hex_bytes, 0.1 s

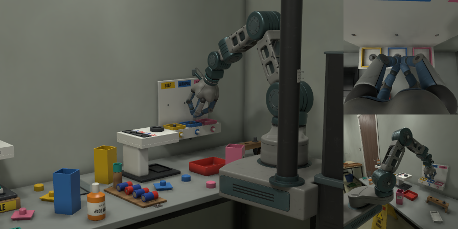R 97 346 2119, -32 83 45, 93 36 -2, 2, tips 0 -11 158, 13 0 158, 0 10 156, -12 0 158. Base. Camera 528, 0 16 99, 100 1 0

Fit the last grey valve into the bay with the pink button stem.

8288F87827E8826852C4D8007A280485F80080580086C806793800805800800800
